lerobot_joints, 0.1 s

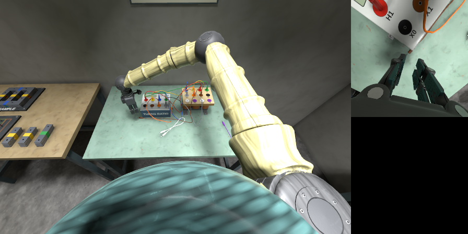R joints 98 11 60 86 99 62 156, 768 96 117, 2 -1 -100, -100 -8 -2, 28. Torso joints 790. Base. Head -16 53. Camera 123 -21 810, 58 -17 -80, -28 -96 0
{"j1.pos": 97.6, "j2.pos": 11.2, "j3.pos": 59.6, "j4.pos": 86.0, "j5.pos": 99.4, "j6.pos": 62.3, "j7.pos": 156.4, "grip.pos": 25, "t1.pos": 790.0, "forward.pos": 0.0, "left.pos": 0.0, "turn_left.pos": 0.0, "pan.pos": -16.0, "tilt.pos": 53.0}

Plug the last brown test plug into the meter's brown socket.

{"j1.pos": 94.7, "j2.pos": 9.6, "j3.pos": 58.5, "j4.pos": 82.3, "j5.pos": 99.5, "j6.pos": 60.2, "j7.pos": 164.5, "grip.pos": 25, "t1.pos": 790.1, "forward.pos": 0.0, "left.pos": 0.0, "turn_left.pos": 0.0, "pan.pos": -15.9, "tilt.pos": 52.9}
